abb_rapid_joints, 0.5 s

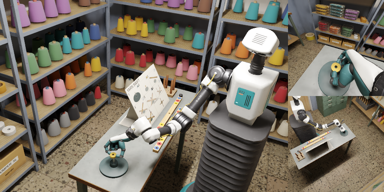R joints 36 14 76 -17 -75 83, 631 -423 78, 48 10 -87, 20 -98 0, 17, tips 17 24 107, 17 68 108, 7 45 62, -10 43 56, -22 42 50. Torso joints 354. Base. Camera 1355 240 1044, -70 -48 -52, -59 80 6
MoveAbsJ [36.0,14.1,76.0,-17.1,-75.1,83.0], vmax, fine, tool0;
g_MoveTo 16.9;
Set_thumb [17.4,24.3,106.8];
Set_index [17.3,67.6,108.2];
Set_middle [6.5,44.9,62.5];
Set_ring [-9.9,42.9,55.7];
Set_little [-22.0,42.0,50.4];
Set_torso [353.6];
Set_base [0.0,0.0,0.0];

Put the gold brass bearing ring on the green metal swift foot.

MoveAbsJ [34.2,14.4,76.4,-16.7,-73.5,84.2], vmax, fine, tool0;
g_MoveTo 1.5;
Set_thumb [16.7,27.6,105.0];
Set_index [18.3,61.3,105.3];
Set_middle [6.5,45.0,62.4];
Set_ring [-10.0,43.1,55.6];
Set_little [-21.6,42.0,50.3];
Set_base [0.1,0.0,0.0];
